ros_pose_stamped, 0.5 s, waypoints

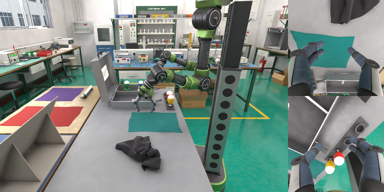R 399 -72 159, 0 0 -100, -55 -84 0, 67, tips 0 -43 145, 12 42 146, -12 42 146. L 372 462 163, 2 0 -100, 97 25 2, 60, tips 0 39 146, 12 -38 147, -12 -38 147. Base. Camera 119 1344 634, 26 -88 -39, -96 -28 -1
right_pose: {position: {x: 0.3993, y: -0.0719, z: 0.1588}, orientation: {x: 0.958, y: -0.286, z: 0.001, w: 0.001}}
right_gripper: {position: 0.0673}
right_thumb: {thumb_x: 0.0000, thumb_y: -0.0428, thumb_z: 0.1454}
right_index: {index_x: 0.0115, index_y: 0.0416, index_z: 0.1465}
right_middle: {middle_x: -0.0115, middle_y: 0.0415, middle_z: 0.1464}
left_pose: {position: {x: 0.3722, y: 0.4621, z: 0.1634}, orientation: {x: 0.612, y: 0.791, z: 0.006, w: 0.007}}
left_gripper: {position: 0.0595}
left_thumb: {thumb_x: 0.0000, thumb_y: 0.0388, thumb_z: 0.1458}
left_index: {index_x: 0.0115, index_y: -0.0379, index_z: 0.1465}
left_middle: {middle_x: -0.0115, middle_y: -0.0379, middle_z: 0.1465}
base: {forward: 0.0000, left: 0.0000, turn_left: 0.000}

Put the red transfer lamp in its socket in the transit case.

right_pose: {position: {x: 0.2918, y: -0.0049, z: 0.1558}, orientation: {x: 0.961, y: -0.277, z: 0.000, w: -0.003}}
right_gripper: {position: 0.0679}
right_thumb: {thumb_x: 0.0000, thumb_y: -0.0428, thumb_z: 0.1455}
right_index: {index_x: 0.0115, index_y: 0.0414, index_z: 0.1465}
right_middle: {middle_x: -0.0115, middle_y: 0.0411, middle_z: 0.1464}
left_pose: {position: {x: 0.3721, y: 0.4621, z: 0.1635}, orientation: {x: 0.612, y: 0.791, z: 0.006, w: 0.007}}
left_gripper: {position: 0.0598}
left_thumb: {thumb_x: 0.0000, thumb_y: 0.0397, thumb_z: 0.1455}
left_index: {index_x: 0.0115, index_y: -0.0375, index_z: 0.1465}
left_middle: {middle_x: -0.0115, middle_y: -0.0375, middle_z: 0.1465}
base: {forward: 0.0000, left: -0.0001, turn_left: 0.000}
